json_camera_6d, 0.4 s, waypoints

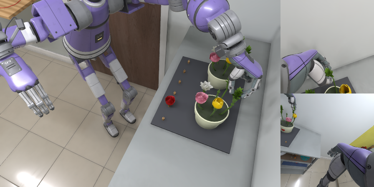R -293 6 599, 5 59 80, 65 59 -48, 96, tips 15 -12 123, 21 106 124, 4 106 125, -13 107 122. L 321 -5 662, -3 76 65, -95 -23 23, 22, tips 15 -25 125, 25 -61 126, 6 -63 126, -10 -43 55. Base. Camera 1666, -5 -59 -80
{"right": {"position": [-0.293, 0.006, 0.599], "rotation": [0.756, -0.549, 0.356, 0.653, 0.589, -0.477], "gripper": 0.096, "thumb": [0.015, -0.012, 0.123], "index": [0.021, 0.106, 0.124], "middle": [0.004, 0.106, 0.125], "ring": [-0.013, 0.107, 0.122]}, "left": {"position": [0.321, -0.005, 0.662], "rotation": [-0.325, 0.603, -0.728, -0.945, -0.233, 0.229], "gripper": 0.022, "thumb": [0.015, -0.025, 0.125], "index": [0.025, -0.061, 0.126], "middle": [0.006, -0.063, 0.126], "ring": [-0.010, -0.043, 0.055]}, "base": [0.000, 0.000, 0.000]}

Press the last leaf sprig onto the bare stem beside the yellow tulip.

{"right": {"position": [-0.293, 0.006, 0.599], "rotation": [0.756, -0.549, 0.356, 0.652, 0.589, -0.477], "gripper": 0.096, "thumb": [0.015, -0.012, 0.123], "index": [0.021, 0.106, 0.124], "middle": [0.004, 0.106, 0.125], "ring": [-0.013, 0.107, 0.122]}, "left": {"position": [0.322, 0.002, 0.671], "rotation": [-0.326, 0.603, -0.728, -0.945, -0.233, 0.230], "gripper": 0.006, "thumb": [0.017, -0.038, 0.122], "index": [0.023, -0.053, 0.124], "middle": [0.006, -0.059, 0.124], "ring": [-0.010, -0.044, 0.055]}, "base": [0.000, 0.000, 0.000]}
